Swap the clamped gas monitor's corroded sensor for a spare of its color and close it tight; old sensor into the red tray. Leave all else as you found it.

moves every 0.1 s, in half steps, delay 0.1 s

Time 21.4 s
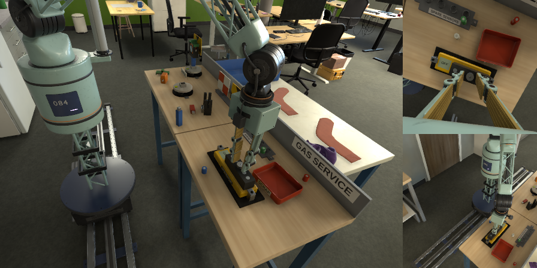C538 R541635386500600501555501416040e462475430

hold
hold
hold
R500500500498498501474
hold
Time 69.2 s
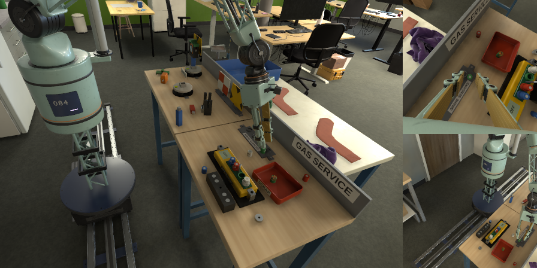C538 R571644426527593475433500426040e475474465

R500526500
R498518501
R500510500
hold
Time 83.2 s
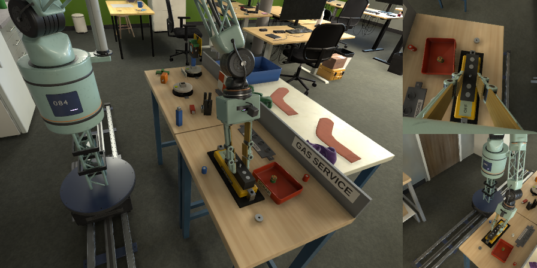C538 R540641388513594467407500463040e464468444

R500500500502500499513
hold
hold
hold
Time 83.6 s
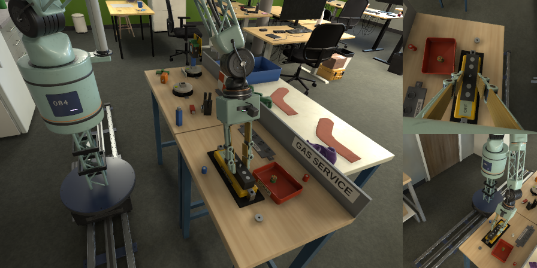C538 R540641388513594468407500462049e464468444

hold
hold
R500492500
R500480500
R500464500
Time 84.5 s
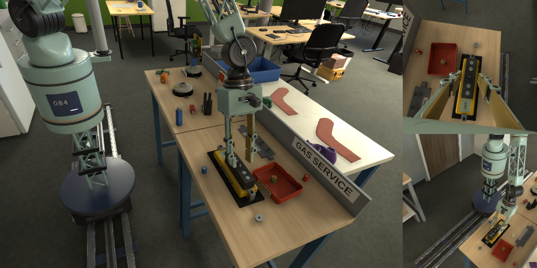C538 R541630386514594468408500461053e459461444

R525486416503490496500
R528500403500490496500
R529512401500490496500
R529528405499488494500
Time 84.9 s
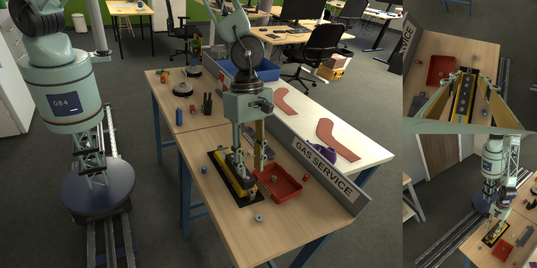C538 R546628370516594470410502456053e458465435

R524540409499488494500
R520548429497490493500
R514550454497490493500
R506542475497490493500
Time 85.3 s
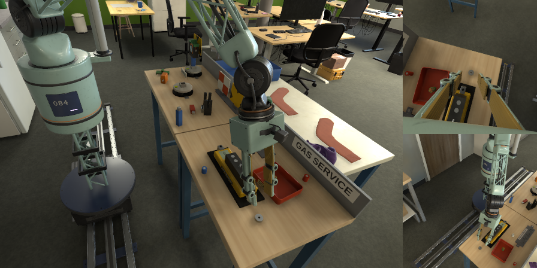C538 R552637351521594473415504448053e459480420

R501528488
R499516498497496495500
hold
hold
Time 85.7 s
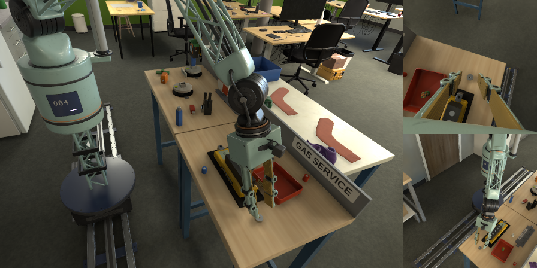C538 R552642348525593474417506444053e460482418

hold
R500502500
hold
R500502500501500502491
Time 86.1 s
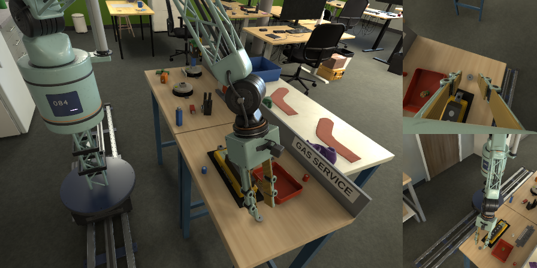C538 R552642348526593473417507444053e459482418

R501508497507500510500
R503518496516500515500
R506526493523500520500
R506526493526500523500
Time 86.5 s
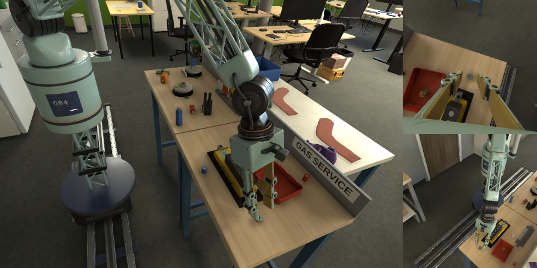C538 R552644348520596478417504444044e461487416

R506526495526500523500
R505528496525500521500
R503528496518500514500
R502528499
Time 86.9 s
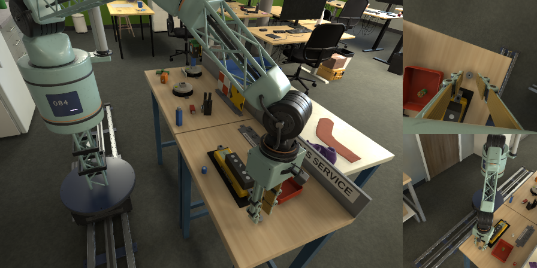C538 R553649347502600497416500445044e466509409

R501520502500500500500
R500514500
hold
R500502500
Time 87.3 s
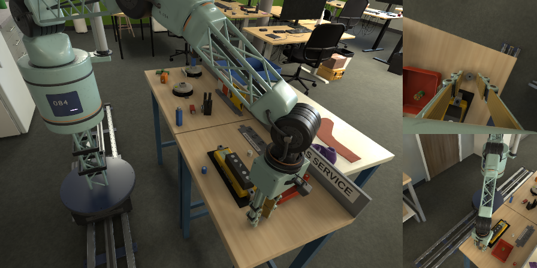C538 R554654347499600500417499445044e468517407

hold
hold
R500500500500500500476
hold
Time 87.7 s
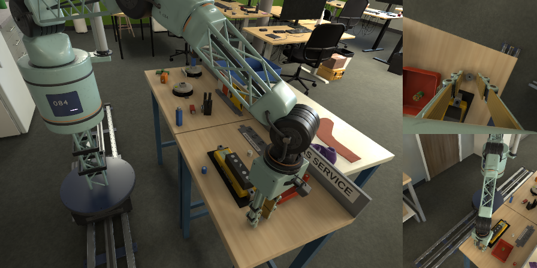C538 R554654347499600500417500445044e468517407

hold
hold
hold
hold
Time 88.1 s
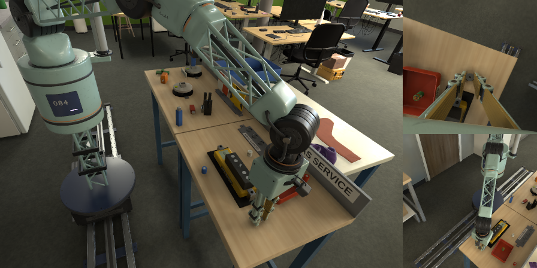C538 R553654347499600500417500445025e468517407

R500498500500500500494
R500486500
R500470500
R497446508500498500500
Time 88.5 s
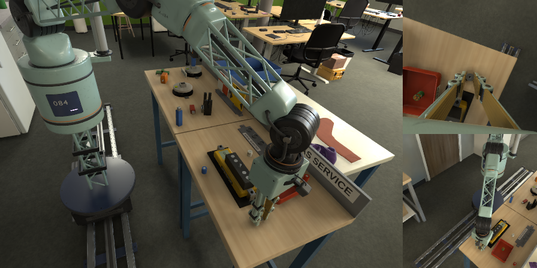C538 R554652346500600500417500445024e467514408

R492428521500494500500
R486418542501490502500
R482418561502488504500
R478434576502488504500
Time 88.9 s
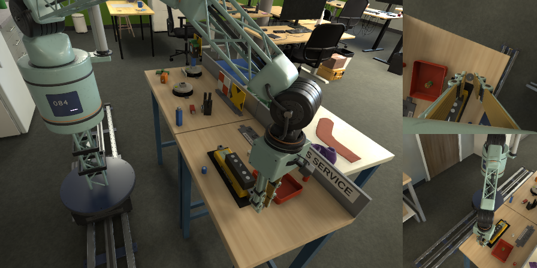C538 R552639351501600499419500441024e465501412

R473444585504488503500
R471460593504488503500
R470474596504488503500
R472494588503488505500
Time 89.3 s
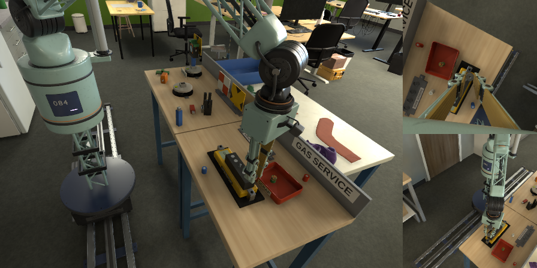C538 R547627369501600499425500434024e461479423

R476510573504490505500
R486526546504492505500
R491532524
R498526510503498501500
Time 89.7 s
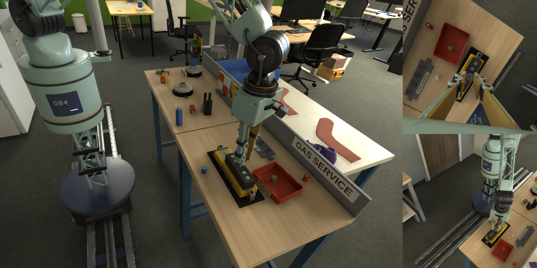C538 R541628385500600499430499428024e460472431

R499518503
hold
hold
R500500500
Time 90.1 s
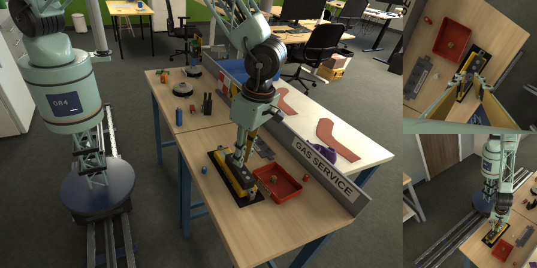C538 R541632386499600500430500428024e461473430

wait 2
R500502500
R500504500
R500508500
R500508500
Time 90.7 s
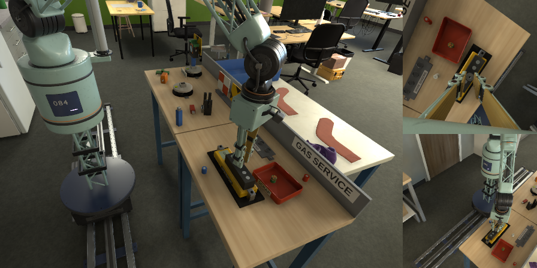C538 R541632386499600500430500428024e461474430

R502510499
R500510500
R500510500
R500510500
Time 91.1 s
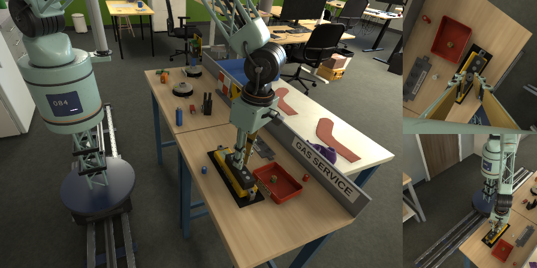C538 R541635386499600500430500428024e462475430

R500510500
R500500500
hold
hold
